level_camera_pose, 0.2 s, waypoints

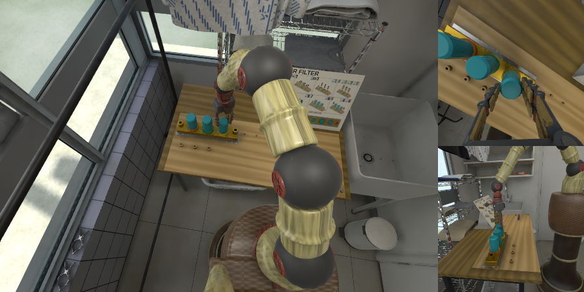R 25 921 596, 0 100 0, 90 0 45, 51. Base. Camera 1070, 0 90 44, 100 0 0
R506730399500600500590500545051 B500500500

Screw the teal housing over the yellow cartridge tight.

R506731399500600500589500545067
